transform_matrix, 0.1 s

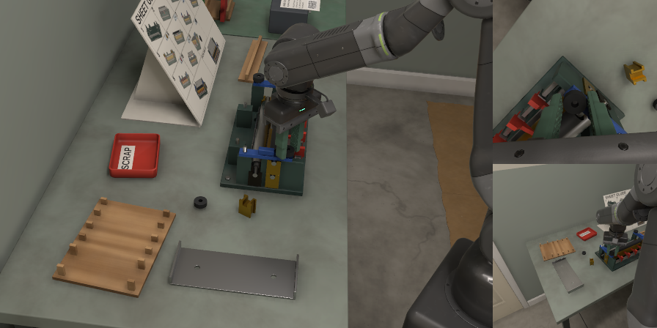R 512 11 114, 0 0 -100, 19 98 0, 29. Base. Camera 2 912 901, 44 -64 -63, -80 -59 5
matrix: -0.981 0.192 -0.004 0.512 0.192 0.981 -0.001 0.011 0.004 -0.001 -1.000 0.114; gripper: 0.029
base: 0.000 0.000 0.000

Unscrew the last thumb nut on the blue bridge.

matrix: -0.760 0.650 -0.005 0.512 0.650 0.760 0.000 0.011 0.004 -0.003 -1.000 0.114
